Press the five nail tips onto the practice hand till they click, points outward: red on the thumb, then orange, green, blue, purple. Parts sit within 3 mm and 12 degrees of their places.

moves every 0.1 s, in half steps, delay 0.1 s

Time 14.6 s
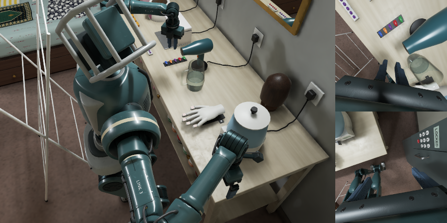C551 R543707340501600500528499404110e494662284 L502735548499600499595500469022e428673544

Re500498500 L500574595503440500500e527508504
L515578589503440500500
L535586572501440498500
L554586554501444498500
L554580528501464498500
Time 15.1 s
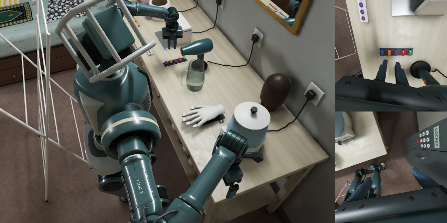C551 R543707340501600500528499404110e494661284 L505756571499600500597501525022e444675544

L542568508501484498500
L524548499
L513528497
L507512498
hold
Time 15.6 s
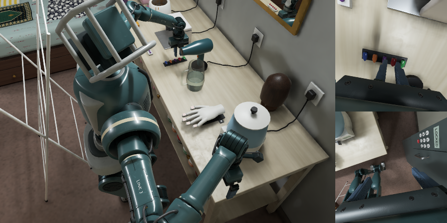C551 R543707340501600500528499404110e494661284 L512770573499600500593501536022e454679543

L501500498
hold
hold
L506504499
L510508498500498500500
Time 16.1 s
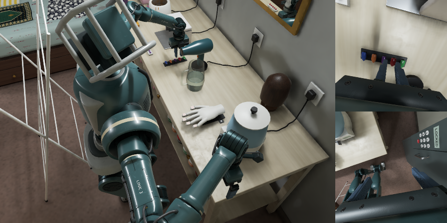C551 R543707340501600500528499404110e494661284 L513770573500600500593500536022e455679543

L511510496
L510512498500498500500
L504514498
L501514498
L500512500
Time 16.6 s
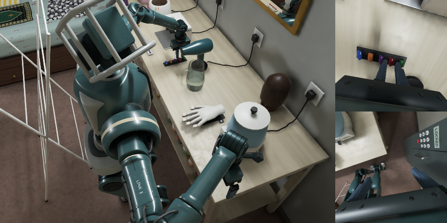C551 R543707340501600500528499404110e494661284 L514774573499600500593500537022e458681542

L500512500
L500510500
L500508500
hold
hold
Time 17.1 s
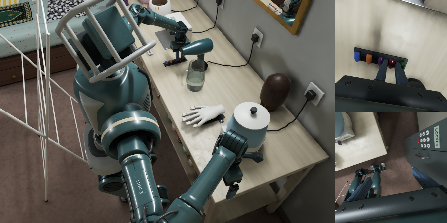C551 R543707340501600500528499404110e494661284 L514776573500600500593500537022e458682542

hold
L500500500500500500478
hold
hold
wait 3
L500488500
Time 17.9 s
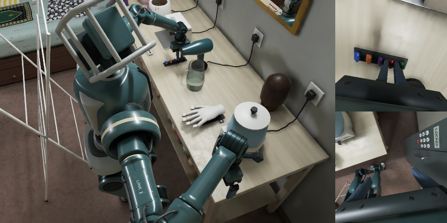C551 R543707340501600500528499404110e494661284 L514776573500600500593500537016e458682542

L497476500
L484470500500506500500
L468472498500514500500
L441470491500524500500
L418464480500530500500
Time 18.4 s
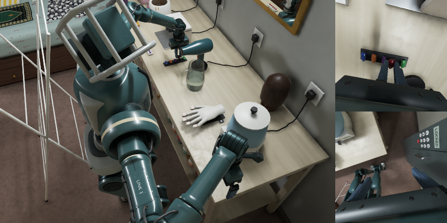C551 R544707340501600500528499404110e494661284 L511770573500600500595500533016e453679543

L415464462500534500500
L423468443499534502500
L439472425499534502500
L455476412499534502500
L475480403499534502500
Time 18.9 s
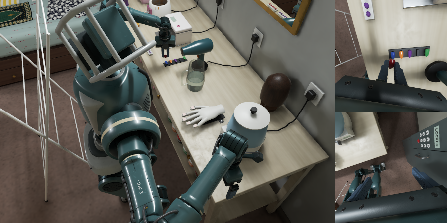C551 R543707340501600500528499404110e494661284 L490761558500600501600500500016e421677542

L492484398499534502500
L504488396499534502500
L513490398497534500500
L523492398497536500500
L530494399499536502500
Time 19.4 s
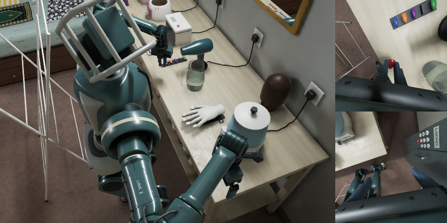C551 R543707340501600500528499404110e494661284 L490757531500600500595500468016e422677542

L536496401500534500500
L539498403498534499500e586492511
L542498406498534499500e597490507
L547498407498534499500e608490497
L551502408497534500500e614492489
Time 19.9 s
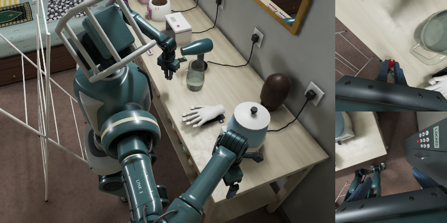C551 R543707340501600499528499404110e494661284 L500756505500600501580501440016e446675544

L554502410499534502500
L556504411500534500500
L557504413498534499500
L558506416498534499500e603500452
L560508420498534499500
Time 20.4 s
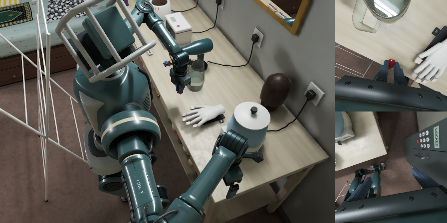C551 R543707340501600499528499404110e494661284 L515757481499600500557501418016e477675535

L554510433498528499500
L544512448498522499500
L528510469498514499500
L515508484500508500500
L505506494
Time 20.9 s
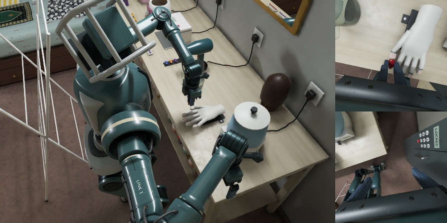C551 R543707340501600500528499404110e494661284 L527760467500600500538500408016e490677526

L501502498
hold
hold
hold
L502516504
L502530507
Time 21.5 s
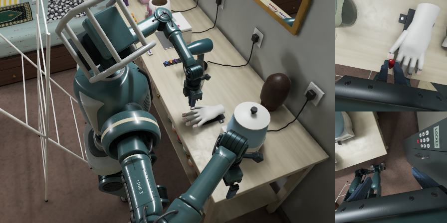C551 R543707340501600500528499404110e494661284 L527760467500600500538500407016e491678525

L501530506501502498500
L500524500
L501520498
L500518500
L500516500
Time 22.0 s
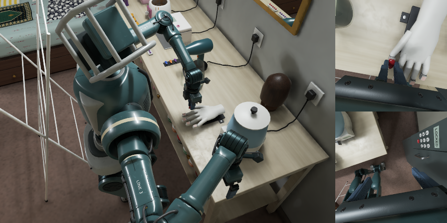C551 R543707340501600500528499404110e494661284 L528767468500600501537501407016e491681525

L500524500
L500524500
L500522500499500502500
L500512500
L500500500
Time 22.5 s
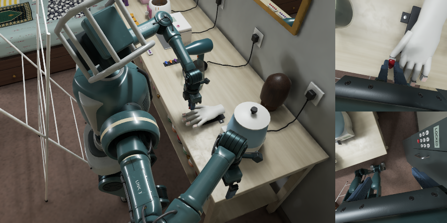C551 R543707340501600500528499404110e494661284 L528767468500600501537501407016e491681525

L500498500
hold
L501498498
hold
L501498498500500500510
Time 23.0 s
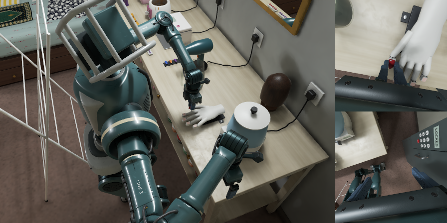C551 R543707340501600500528499404110e494661284 L528767468500600501537501407016e491681525

L501498498500500500504
hold
hold
hold
hold
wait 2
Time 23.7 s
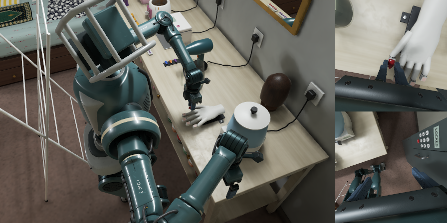C551 R543707340501600500528499404110e494661284 L528767468500600501537501407019e491681525

L500488500e499490502
L497478503500498500500e497482503
L487472516500492500500
L474472533500482500500
L454470558500470500500
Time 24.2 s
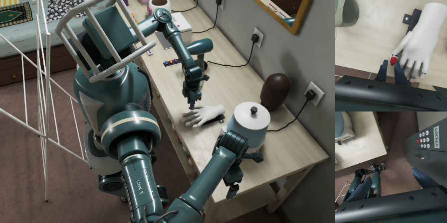C551 R544707340501600500528500404110e494661284 L525762471500600501543501410020e487677528

L438472581500460500500
L429478594500454500500
L430484600500454500500
L431490601500454500500e368494540
L434494604502454501500
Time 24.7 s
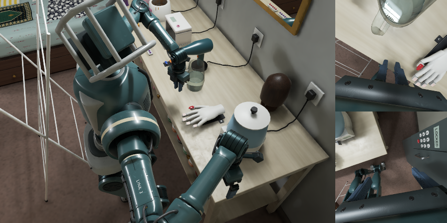C551 R543707340501600500528500404110e494661284 L507756495500600500575500434020e456675543

L439500605502456501500
L442506607500456503500
L448510609500454500500
L454514612500454500500
L460520614502456501500e432512486
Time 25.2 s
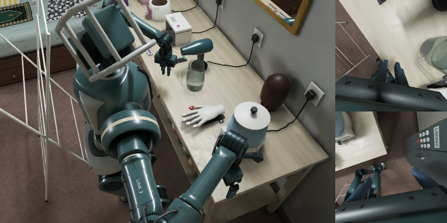C551 R543707340501600500528500404110e494661284 L492758524500600500596500471020e425676543

L468524616502456501500
L482528614500454500500
L497532616500454500500
L519536610502456501500
L539534601502458501500e571498516
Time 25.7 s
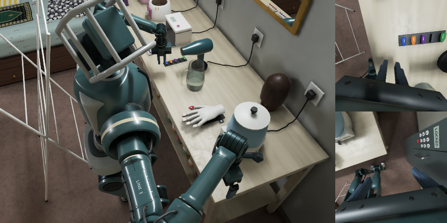C551 R543707340501600500528499404110e494662284 L489766555500600499599501513020e423678543

L554524577503462500500e581498514
L558514552503470500500e576496507
L544510525501480498500e556498504
L527506511500490500500
L510504503500496500500
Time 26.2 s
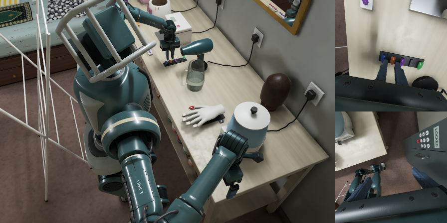C551 R544707340501600500528499404110e494662284 L500770567500600500593501536020e440677545

hold
hold
hold
hold
L500510500
L500520500
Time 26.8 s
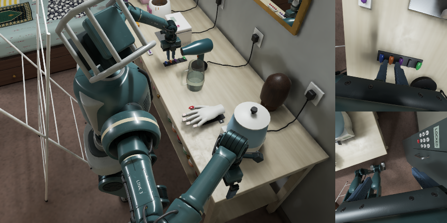C551 R543707340501600500528499404110e494662284 L500771567500600500593500536020e441678545

L500524500
L501520498
L498514499
L500510500
hold
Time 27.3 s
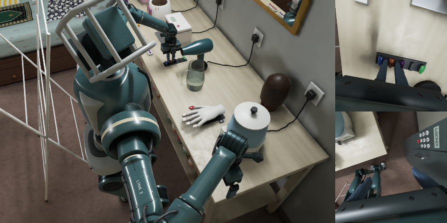C551 R543707340501600500528499404110e494662284 L500776567500600500593500536020e443679544

hold
hold
L500498500500500500480
hold
L500500500
hold
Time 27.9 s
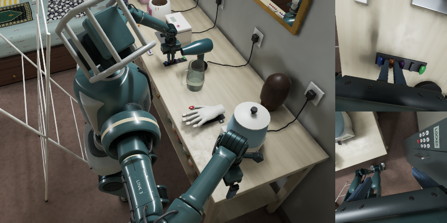C551 R543707340501600500528499404110e494662284 L500776567500600500593500536013e443679544

hold
hold
L500488500
L496476499500502500500
L483468496500510500500
L467464486500518500500
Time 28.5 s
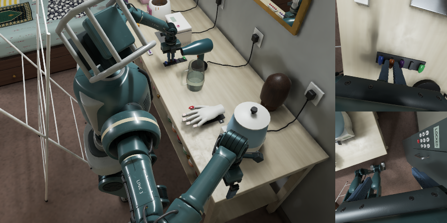C551 R544707340501600500528499404110e494662284 L500772567500600500594500535013e439678545

L450458457500530500500
L441454424500540500500
L459458398500544500500
L486464383500546500500
L508474378499546502500
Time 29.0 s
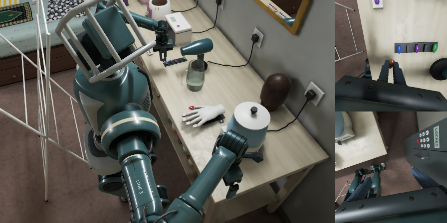C551 R543707340501600500528499404110e494662284 L489761549500600501600499503013e419678542

L521480375499546502500
L529484375499546502500
L534488375499546502500
Re498500499 L539490378497544500500e591488512
L541492379498544499500e609486505
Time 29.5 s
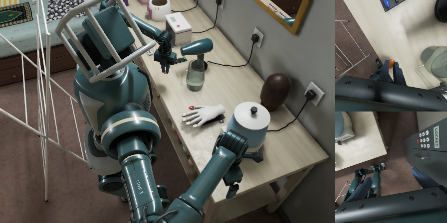C551 R543707340501600500528499404110e494662284 L495757520500600501594501465013e429677544

L543496380500546500500e622486498
L542500377499546502500e635490485
L544502379497544500500e636496471
L543504380498544499500e636500455
L541508382498544499500e632504442
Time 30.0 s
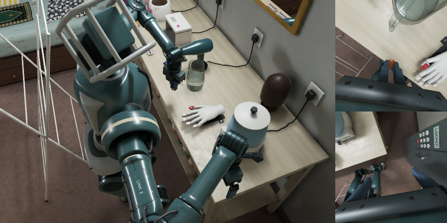C551 R543707340501600499528499404110e494662284 L507756484500600501568501427013e470674538

L540510383498544499500
L532512397499538502500
L524512419500530500500
L515512450498520499500
L507510475498510499500
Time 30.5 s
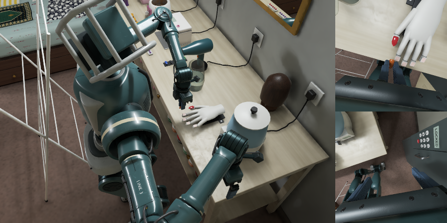C551 R543707340501600500528499404110e494662284 L516759458499600501540501408013e494677523

L503506493498504499500
hold
hold
L500500500
hold
hold
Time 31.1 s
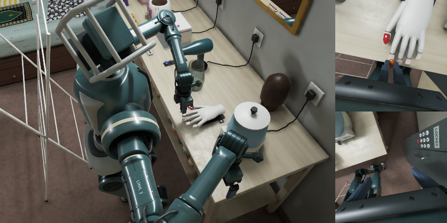C551 R543707340501600500528499404110e494662284 L517760456500600500537500407013e494678522

L500514500
L500528500
L500530500
L502524501
L500520500e506504492
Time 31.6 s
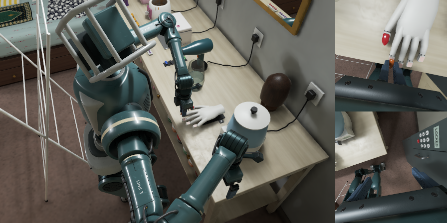C551 R543707340501600500528499404110e494662284 L517765456500600500537500407013e495681521

L500518500e505504494
L500518500
L500524500
L500524500
L500522500
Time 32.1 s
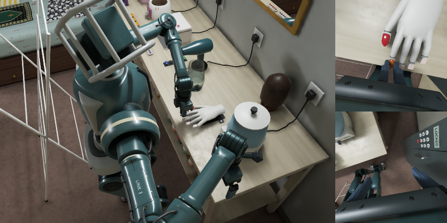C551 R543707340501600500528499404110e494661284 L517767456501600501537501407013e496682521

L500510500
L500498500
L500496500
hold
hold
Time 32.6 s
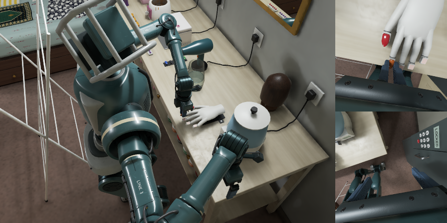C551 R543707340501600500528499404110e494662284 L517767456500600500537500407013e495682521

hold
L500500500
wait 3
L500500500500500500510
L500500500500500500507
hold
hold
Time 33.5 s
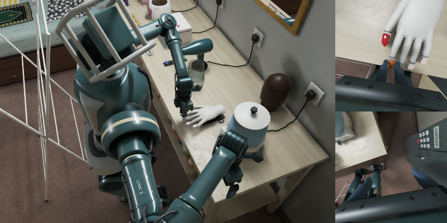C551 R543707340501600500528499404110e494662284 L517767456500600500537500407020e495682521

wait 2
L500486500
L499474502
L496470515500494500500
L491474534500488500500
L483476563500480500500
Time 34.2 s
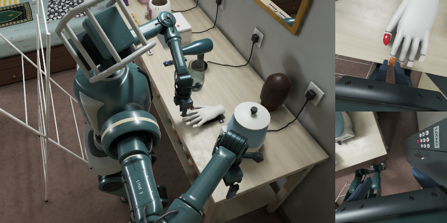C551 R543707340501600500528499404110e494662284 L516762458500600500540500408020e492679524

L475480585502472501500
L468484597502468501500e407482564
L465488598500468500500e395484557
L465492598500468500500e391488549
L465494598500468500500
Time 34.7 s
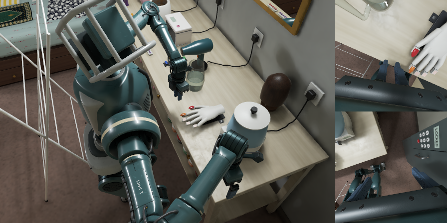C551 R543707340501600500528500404110e494662284 L508758482500600500563500422020e466675540

L465494598502468501500
L465496600502468501500
L468498600500468500500
L468498600500468500500
L468498600502468501500
